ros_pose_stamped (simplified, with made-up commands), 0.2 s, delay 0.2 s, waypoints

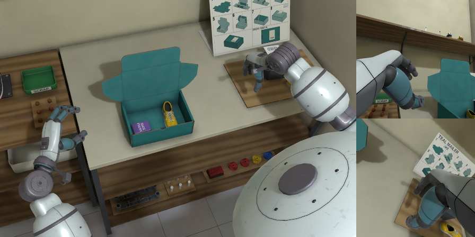R 796 -407 944, -1 -5 -100, 100 -7 -1, 70, tips 21 13 153, 30 103 155, 6 103 154. L 752 287 995, 55 -72 -42, -70 -11 -71, 61, tips 21 -18 153, 30 -99 155, 6 -99 155. Base. Camera -12 283 1995, 54 -26 -80, -35 -94 7
right_pose: {position: {x: 0.7957, y: -0.4068, z: 0.9441}, orientation: {x: 0.730, y: 0.683, z: -0.020, w: 0.014}}
right_gripper: {position: 0.0703}
right_thumb: {thumb_x: 0.0212, thumb_y: 0.0125, thumb_z: 0.1533}
right_index: {index_x: 0.0296, index_y: 0.1030, index_z: 0.1548}
right_middle: {middle_x: 0.0060, middle_y: 0.1035, middle_z: 0.1543}
left_pose: {position: {x: 0.7523, y: 0.2875, z: 0.9954}, orientation: {x: 0.518, y: -0.666, z: 0.536, w: 0.007}}
left_gripper: {position: 0.0606}
left_thumb: {thumb_x: 0.0211, thumb_y: -0.0177, thumb_z: 0.1532}
left_index: {index_x: 0.0302, index_y: -0.0987, index_z: 0.1548}
left_middle: {middle_x: 0.0062, middle_y: -0.0987, middle_z: 0.1548}
base: {forward: 0.0000, left: 0.0000, turn_left: 0.000}

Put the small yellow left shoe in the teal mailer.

right_pose: {position: {x: 0.8070, y: -0.5240, z: 0.9394}, orientation: {x: 0.736, y: 0.676, z: -0.026, w: 0.021}}
right_gripper: {position: 0.0711}
right_thumb: {thumb_x: 0.0213, thumb_y: 0.0118, thumb_z: 0.1533}
right_index: {index_x: 0.0301, index_y: 0.1024, index_z: 0.1548}
right_middle: {middle_x: 0.0061, middle_y: 0.1033, middle_z: 0.1550}
left_pose: {position: {x: 0.7525, y: 0.2881, z: 0.9952}, orientation: {x: 0.518, y: -0.666, z: 0.536, w: 0.007}}
left_gripper: {position: 0.0608}
left_thumb: {thumb_x: 0.0212, thumb_y: -0.0178, thumb_z: 0.1532}
left_index: {index_x: 0.0302, index_y: -0.0996, index_z: 0.1546}
left_middle: {middle_x: 0.0053, middle_y: -0.0983, middle_z: 0.1545}
base: {forward: -0.0001, left: 0.0001, turn_left: 0.001}
